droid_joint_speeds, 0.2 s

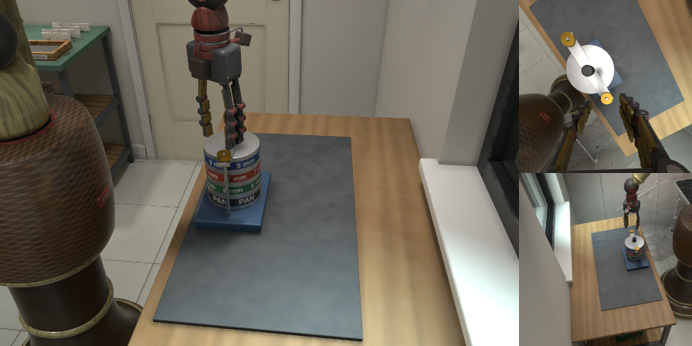R joints 3 0 33 104 0 42 116, 502 -24 255, 0 0 -100, 87 -49 0, 57. Torso joints 295. Base. Camera 696 -813 709, -12 81 -57, 99 13 -3

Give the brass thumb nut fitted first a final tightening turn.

[0.00, -0.35, -0.14, 0.19, 0.00, 0.30, 0.00, 0.55, 0.000, 0.000, 0.000, 0.00]
